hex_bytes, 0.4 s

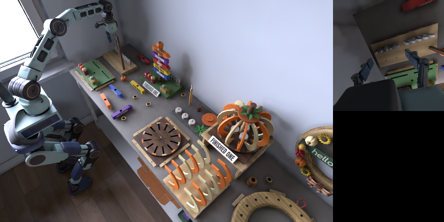R -392 940 1369, 0 100 0, 60 0 -80, 109. Base. Camera 1053, -1 78 62, 100 1 0

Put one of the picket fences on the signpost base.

8417F18068068127A4361800800800
